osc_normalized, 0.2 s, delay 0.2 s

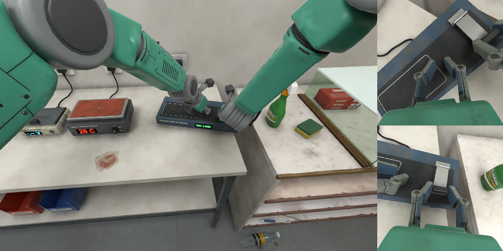R 625 -154 73, 74 -12 -66, -16 -99 0, 32. L 662 -62 60, 45 -37 -81, -64 -77 0, 20. Base. Head 0 45. Camera 123 0 519, 70 0 -71, 0 -100 0

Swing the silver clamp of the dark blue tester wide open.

[0.017, -0.006, 0.045, 0.010, 0.058, -0.001, 0.50, 0.000, 0.000, 0.000, 0.000, 0.000, 0.000, 0.66, 0.000, 0.000, 0.000, 0.000, 0.000]
